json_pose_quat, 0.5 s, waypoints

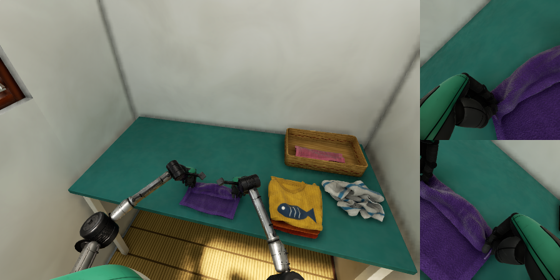R 727 -91 851, -10 11 -99, 96 27 -7, 0, tips 14 67 112, 20 44 121, 4 50 123, -12 48 121, -28 50 109. L 729 118 851, -6 0 -100, -100 -5 6, 0, tips 19 -47 122, 21 -60 127, 4 -50 123, -13 -48 122, -27 -51 109. Base. Camera 141 -189 1651, 74 25 -62, 30 -95 -4
{"right": {"position": [0.727, -0.091, 0.851], "rotation": [0.074, -0.603, -0.794, -0.011], "gripper": 0.000, "thumb": [0.014, 0.067, 0.112], "index": [0.020, 0.044, 0.121], "middle": [0.004, 0.050, 0.123], "ring": [-0.012, 0.048, 0.121], "little": [-0.028, 0.050, 0.109]}, "left": {"position": [0.729, 0.118, 0.851], "rotation": [0.022, 0.725, -0.689, -0.020], "gripper": 0.000, "thumb": [0.019, -0.047, 0.122], "index": [0.021, -0.060, 0.127], "middle": [0.004, -0.050, 0.123], "ring": [-0.013, -0.048, 0.122], "little": [-0.027, -0.051, 0.109]}, "base": [0.000, 0.000, 0.000]}

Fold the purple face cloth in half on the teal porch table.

{"right": {"position": [0.702, -0.089, 0.846], "rotation": [0.069, -0.620, -0.782, -0.018], "thumb": [0.019, 0.077, 0.106], "index": [0.019, 0.034, 0.115], "middle": [0.005, 0.043, 0.119], "little": [-0.027, 0.050, 0.109]}, "left": {"position": [0.719, 0.122, 0.847], "rotation": [0.017, 0.712, -0.702, -0.014], "thumb": [0.021, -0.079, 0.101], "index": [0.019, -0.031, 0.114], "middle": [0.005, -0.043, 0.120], "little": [-0.027, -0.050, 0.109]}}
